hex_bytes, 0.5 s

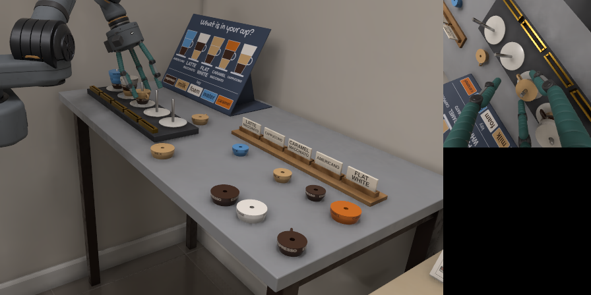R -213 369 1298, 41 90 -15, -72 22 -66, 77. Base. Camera 444, 2 39 92, 100 -5 0

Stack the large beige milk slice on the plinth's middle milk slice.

BFA90C6CE7677189226CF800800800
